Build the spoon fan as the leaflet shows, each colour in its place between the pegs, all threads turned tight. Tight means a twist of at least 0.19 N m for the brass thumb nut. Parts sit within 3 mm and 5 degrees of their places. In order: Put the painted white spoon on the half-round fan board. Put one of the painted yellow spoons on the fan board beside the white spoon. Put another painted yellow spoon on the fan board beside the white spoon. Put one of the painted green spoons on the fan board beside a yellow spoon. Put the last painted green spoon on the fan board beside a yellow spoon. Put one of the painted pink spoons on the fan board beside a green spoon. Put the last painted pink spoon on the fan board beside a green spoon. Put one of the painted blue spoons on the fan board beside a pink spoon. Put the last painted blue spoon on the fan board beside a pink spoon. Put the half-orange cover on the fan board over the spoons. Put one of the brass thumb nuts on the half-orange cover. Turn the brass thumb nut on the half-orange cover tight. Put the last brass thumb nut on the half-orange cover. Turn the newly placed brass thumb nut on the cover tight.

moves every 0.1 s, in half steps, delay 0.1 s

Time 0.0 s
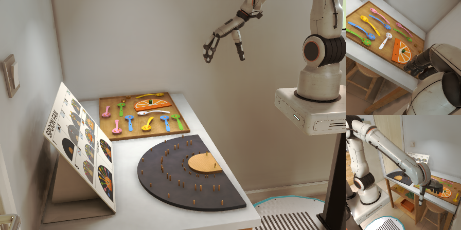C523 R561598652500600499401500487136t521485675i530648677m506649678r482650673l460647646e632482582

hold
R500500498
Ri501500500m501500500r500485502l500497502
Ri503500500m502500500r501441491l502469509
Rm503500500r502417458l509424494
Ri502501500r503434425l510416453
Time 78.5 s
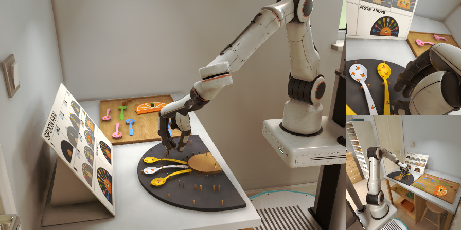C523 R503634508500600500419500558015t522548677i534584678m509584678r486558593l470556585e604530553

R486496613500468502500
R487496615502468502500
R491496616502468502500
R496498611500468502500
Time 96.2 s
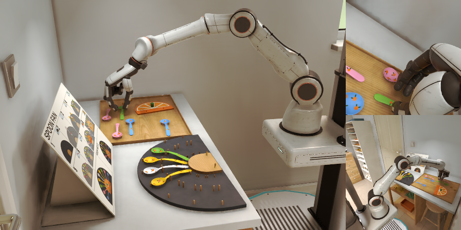C523 R440640610501600499400501493019t521546677i534587678m509587678r486557593l470555584e570549595

R500500500
hold
hold
hold
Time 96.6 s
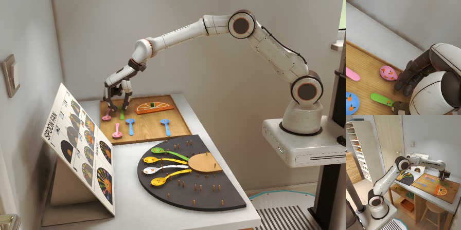C523 R439641612500600500400500494019t521546677i534587678m509587678r486557593l470555584e569550595

hold
R502496498
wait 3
R504500501500502500500
R507502505
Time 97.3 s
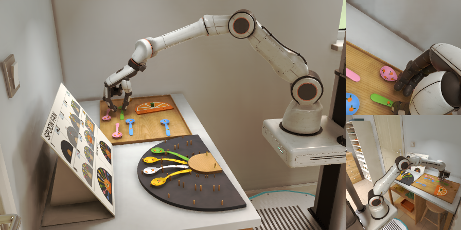C523 R439641611499600500400499494019t521546677i534587678m509587678r486557593l470555584e569549595

R509502507
R511502507
R511502507500502500500
R509502507
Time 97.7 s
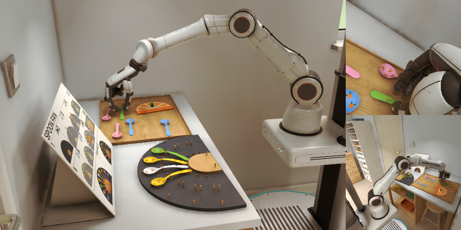C523 R441642613500600500400499495019t521546677i534587678m509587678r486557593l470555584e570549596

R507504507500502500500
R504506503
R502508500
R502510500
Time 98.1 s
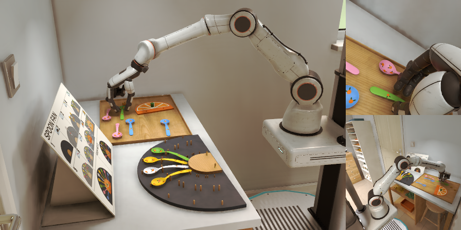C523 R442643614499600500400499496019t521546677i534587678m509587678r486557593l470555584e571548596

R502510500
R502508500
R502508500
R502510500
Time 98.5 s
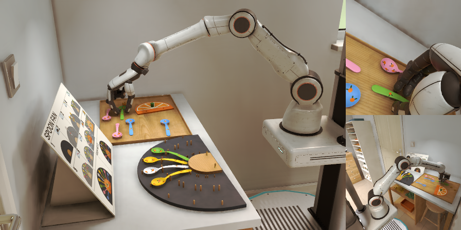C523 R442646614500600500400500496019t521546677i534587678m509587678r486557593l470555584e570549596

R502510500
R502498500
hold
hold
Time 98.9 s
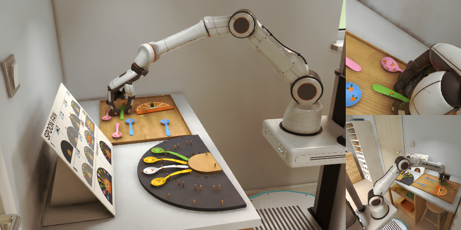C523 R442647614500600500400500496019t521546677i534587678m509587678r486557593l470555584e570549596

hold
Rt501500500
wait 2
R502496498
Rt500504500i500496500m500496500
R502496500t500506500i500494500m500494500
Rt500506500i500494500m500494500
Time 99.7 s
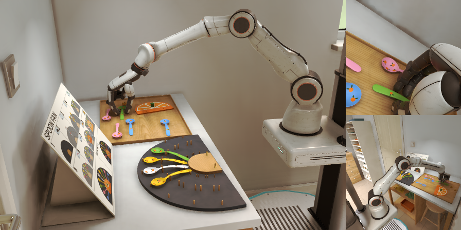C523 R442646614500600500400500496012t522550677i534583679m509583678r486557593l470555584e570549596

Rt500505500i500493500m500494500
Rt500502499i499498499m500498499
Rt500506498i499497498m499498498r500500499l500500499
Rt501511497i499497498m499497498r500500496l500500496
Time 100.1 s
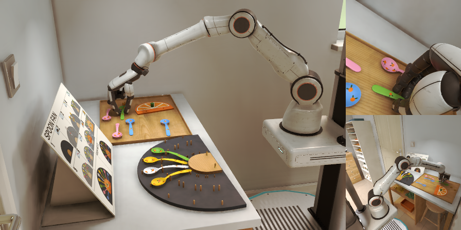C523 R442646614500600500400500496009t521550677i534580678m509580678r486557593l470555584e570549596

Rt501512496i499495498m500496498r500500496l501501496
R502496500r500500496l501501496
R502490500t501510497i499494498m500495498r500500496l501501496
R502482500r500501496
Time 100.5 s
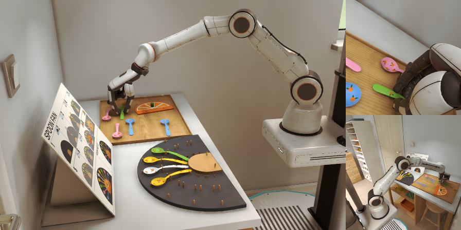C523 R442646614500600500400500496007t522552676i534580678m509580678r486557587l470556579e570549596

R502474500r500501496l500501497
R503468496500496500500r499501496l500501497
R511458476500484500500
R523454457502470500500r499501497l500501497
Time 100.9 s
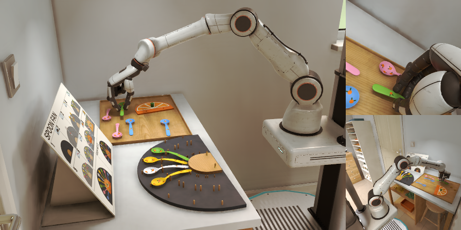C523 R442640613499600500400499493007t522552677i534580678m509580678r486558583l470558575e571548596

R533468439502464498500
R537484427500462498500r500502498l500501498
R538494422498462498500
R538494422498462498500
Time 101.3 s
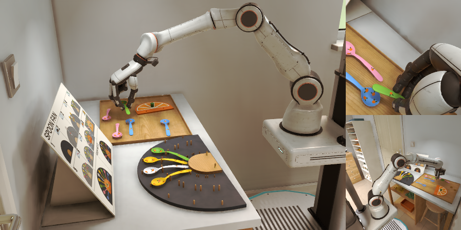C523 R449635599499600501406500467007t522552677i534580678m509580678r486559580l469559572e576543593

R538498422498464498500r499502499
R540500420498462498500
R540500422498462498500
R538498422498462496500
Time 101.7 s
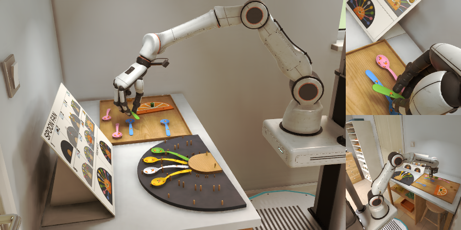C523 R457634583499600501419500442007t522552677i534580678m509580678r485561579l469559572e579540589

R539500424498462496500
R540500420498462498500
R540500420498462498500
R538500422500462498500
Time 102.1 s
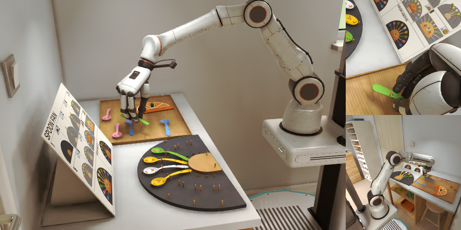C523 R466634566499600501438500421007t522552677i534580678m509580678r485561579l469559572e580538586

R539500424500464498500
R540500422498462496500
R540500422498462496500
R538500422498462498500
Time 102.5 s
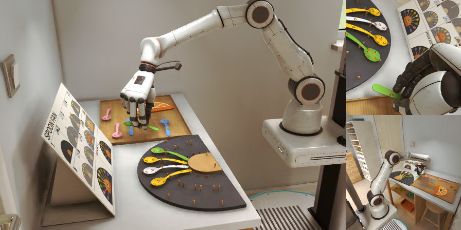C523 R474634550499600501463500407007t522552677i534580678m509580678r485561579l469559572e580538581

R538500422500462498500
R539500424500464498500
R540500422498464496500
R540500422498462498500
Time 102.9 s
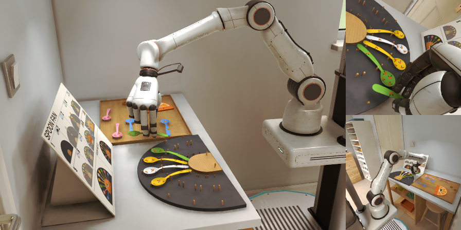C523 R482634533499600501490501401007t522552677i534580678m509580678r485561579l469559572e579539576

R538500422500462498500
R539500424500462498500
R539500424500462498500
R539500424500464498500
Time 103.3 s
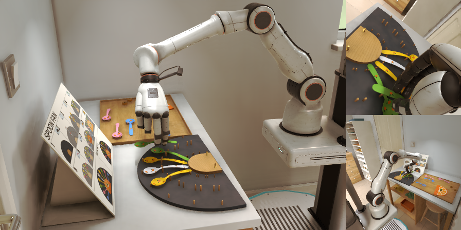C523 R491634516499600501519501402007t522552677i534580678m509580678r485561579l469559572e577541569

R538500422500464498500
R537498425498464498500
R539500424498462498500
R539500424500462498500
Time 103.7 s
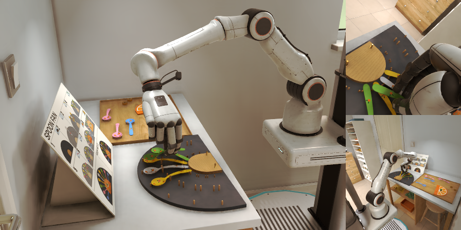C523 R499634499499600500546501411007t522552677i534580678m509580678r485561579l469559572e575545561

R537502427500464498500
R539504426500464498500
R535508431500466498500
R531510442500472500500
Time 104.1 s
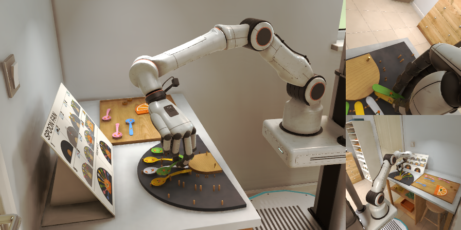C523 R507635482500600500569501428007t522552677i534580678m509580678r485561579l469559572e572551550

R523516459500478500500
R515516476498486498500
R507510491498494498500
hold
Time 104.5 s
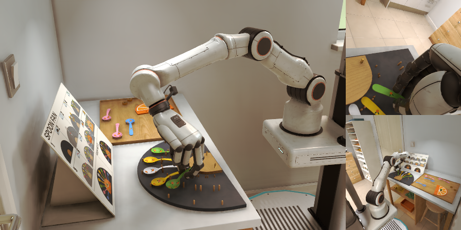C523 R511639474500600500579500438007t522552677i534580678m509580678r485561579l469559572e570558543

hold
R500498502
hold
R502502502500498500500
R502504502
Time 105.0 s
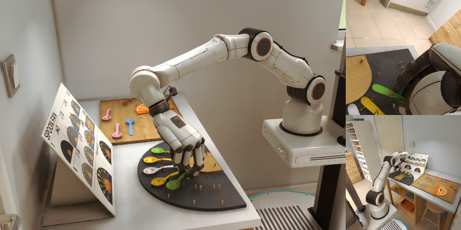C523 R511639474500600500579500438007t522552677i534580678m509580678r485561579l469559572e570558543

R502508502
R502512504
R502514502
R502512502
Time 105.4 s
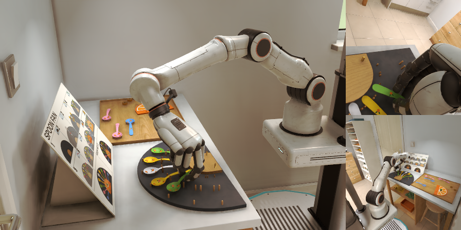C523 R512641474500600500579500439007t522552677i534580678m509580678r485561579l469559572e569559542

R502510502
R500506502
R500502502
hold
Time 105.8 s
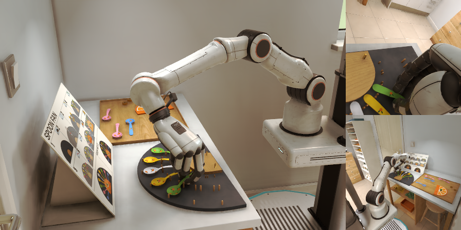C523 R512644474500600500579500439007t522552677i534580678m509580678r485561579l469559572e569560542

hold
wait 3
R501498506
hold
hold
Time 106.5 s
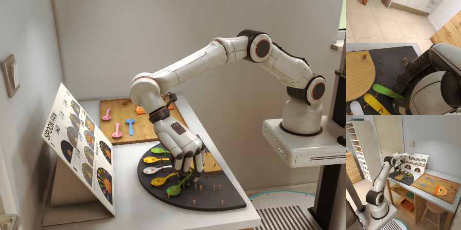C523 R511644474500600500579500439007t522552677i534580678m509580678r485561579l469559572e569560542

Rt502510497
Rt501505499i499497499m500498499
Rt500499500i500501500m500501500
hold
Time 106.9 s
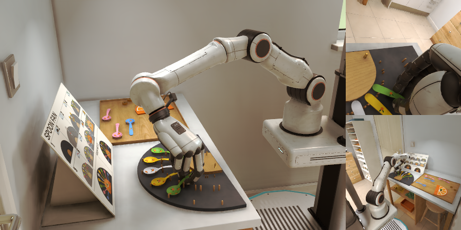C523 R511644474500600500579500439008t522552677i534580678m509581678r485561579l469559572e569559542

Rt500499500i500502500m500502500
Rt500498500i500502500m500502500
Rt500497500i500502500m500502500
Rt500498500i500502500m500502500r500499502l500499502
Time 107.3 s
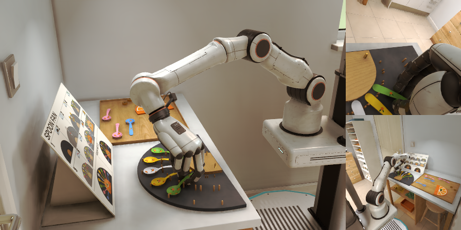C523 R511644475500600500579500439013t521549677i534583678m509583678r485561579l469559572e569559542

Rr501496505l501498505
R502492502r501497509l500498504
R502486502r500500506l501498507
R502478502r500500504l501499505
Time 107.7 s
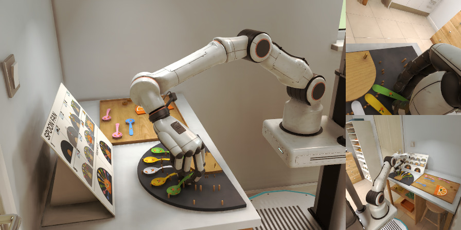C523 R511643475500600500579500439015t521548677i534585678m509585678r486558587l469557577e569559542

R502472502r500500503l501500504
R495466511500508500500t500498500i500502500m500502500r500500503l501500502
R485460526500522500500r500500503l500500503
R473466544500532500500r500500503l500500502
